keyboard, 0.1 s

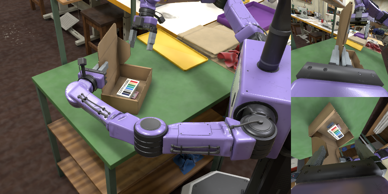R -4 686 1137, -18 82 -55, 75 -25 -62, 94. L -146 700 1007, 32 6 95, 95 -3 -32, 9. Base. Camera 884, 2 65 76, 100 -3 0

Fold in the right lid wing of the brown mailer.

R> a3 f1 w4 q2 j1 L> d1 x9
